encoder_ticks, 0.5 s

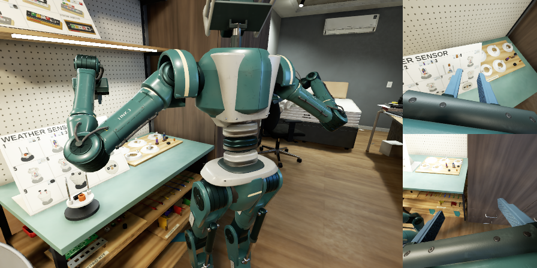R joints -42 41 78 114 113 -89 116, 266 -489 342, 70 48 -53, 66 -72 22, 110. L joints -27 51 64 136 -106 85 8, 352 445 372, 76 -2 -64, -3 -100 0, 32. Torso joints 490. Base. Camera -571 463 504, 83 -46 -31, -48 -88 1
1571,2513,2941,3340,3336,1039,3365,110,1741,2629,2773,3595,842,3013,2142,32,490,0,0,2048

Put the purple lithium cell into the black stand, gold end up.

1571,2512,2942,3343,3337,1039,3367,110,1741,2625,2776,3595,844,3013,2138,32,490,60,-83,1884
